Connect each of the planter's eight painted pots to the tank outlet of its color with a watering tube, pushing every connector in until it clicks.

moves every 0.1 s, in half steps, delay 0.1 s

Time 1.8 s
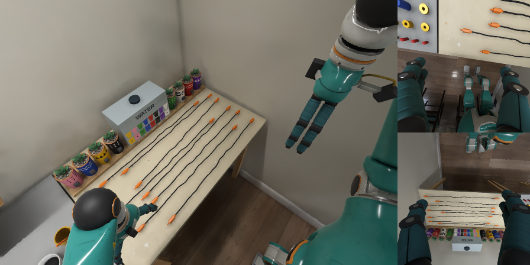C554 R556579317500600500444500417126t500425646i512574647m488574647e618557335 L451642273500600501556500583126t500575645i512426647m488426647e464597200

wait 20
L503500503501500498500
L509500505505498497500
L516502508509496492500e501496490
L522502511512494489500e500496487
L528500513514492486500e501496480
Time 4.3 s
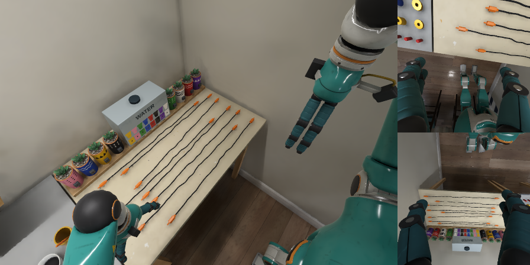C554 R556579317500600500444500417126t500425646i512574647m488574647e618557335 L454642275504600506554493584126t500575645i512426647m488426647e464597199

L534498515517488483500e501494480
L540496518518486478500e502492478
L549492520522484474500e502494473
L553488521523480470500e501500467
L556480523524476465500e504494467
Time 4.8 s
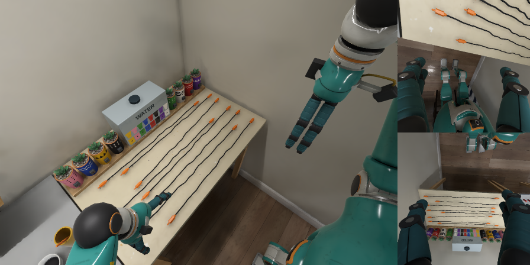C554 R556579317500600500444500417126t500425646i512574647m488574647e618557335 L465641280521595524539469587126t500575645i512426647m488426647e464595193

L559474523523472460500e505494463
L559464523524466455500e506494458
L556458523524462450500e507496457
L550450521522458443500e510494454
L540444520520454439500e511496452
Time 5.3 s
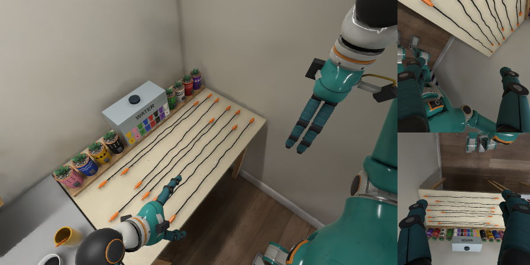C554 R556579317500600500444500417126t500425646i512574647m488574647e618557335 L482631287544572554493443582126t500575645i512426647m488426647e466593183

L529436519518450434500e513498451
L514438514515446429500e514502449
L495438512511442424500e515502450
L477440509508440421500e517502452
L458444509508440421500e516500459
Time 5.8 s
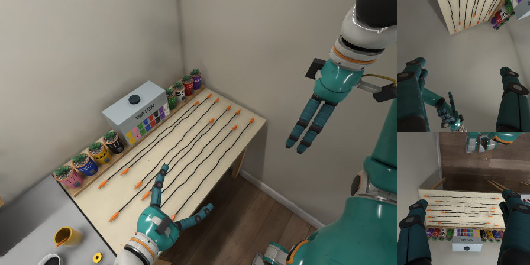C554 R556579317500600500444500417126t500425646i512574647m488574647e618557335 L485613292542531585423463552126t500575645i512426647m488426647e470593170

L443450510507440423500e513502469
L429456511506440424500e509500479
L420466509505440429500e506496489
L418478505502442432500e504492498
L420492499498444433500e502494501
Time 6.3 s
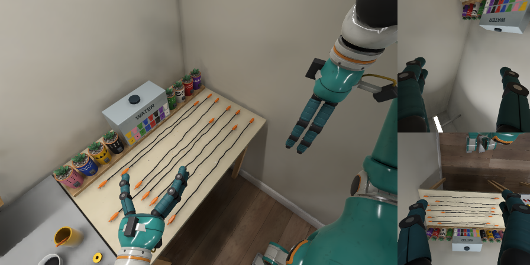C554 R556578317500600500444500417126t500425646i512574647m488574647e618557335 L466601295501509600404529499126t500575645i512426647m488426647e473592163

L427512491494446432500e499498504
L437528482490448434500
L449544471486450436500
L468556463483452436500
L488562459479454438500
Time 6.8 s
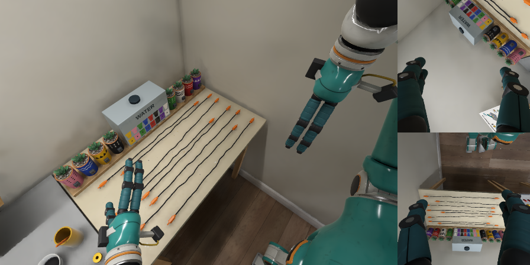C554 R556579317500600500444500417126t500425646i512574647m488574647e618557335 L448608290464529589451575455126t500575645i512426647m488426647e473590163

L506562455475458440500e499494507
L525560451472462443500e498496509
L541558448471466444500
L553550445470468449500
L563542443467472455500
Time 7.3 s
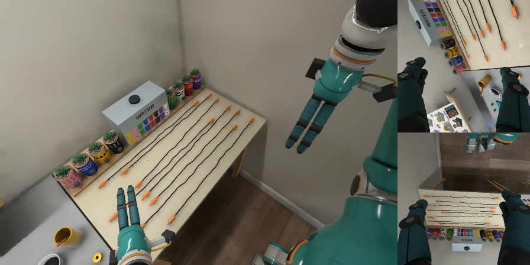C554 R556579317500600500444500417126t500425646i512574647m488574647e618557335 L454626276463569562515570430126t500575645i512426647m488426647e473588165

L569532443468476460500
L570526441468478463500
L567518441467482467500
L561512442466486472500
L556506445468488476500
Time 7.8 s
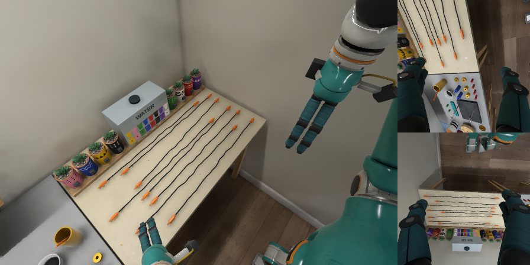C554 R556579317500600500444500417126t500425646i512574647m488574647e618557335 L473634259482593531550536421126t500575645i512426647m488426647e474585166

L552502450473490480500
L546500455476492482500e498500506
L536496460477494486500e496500507
L528496466481496489500e498498506
L522496474485498493500
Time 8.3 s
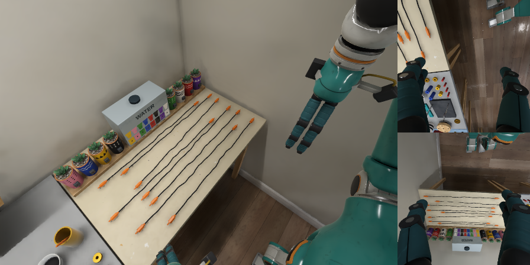C554 R556579317500600500444500417126t500425646i512574647m488574647e618557335 L486634245497600507560508420126t500575645i512426647m488426647e474584168

L517498480489498494500
L509498489494498498500
L504498495
hold
hold
